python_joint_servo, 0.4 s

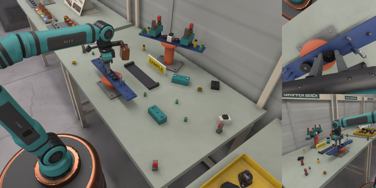R joints -17 -16 116 0 80 26, 471 129 102, 0 0 -100, 14 99 0, 31. Base. Camera 221 -806 787, 32 67 -67, 90 -44 0
arm.servo_j([-0.304, -0.278, 2.019, 0.002, 1.399, 0.446])
arm.gripper.move(0.031)
base.move(0.000, 0.000, 0.000)

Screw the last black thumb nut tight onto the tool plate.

arm.servo_j([-0.305, -0.280, 2.018, -0.001, 1.400, 1.565])
arm.gripper.move(0.000)
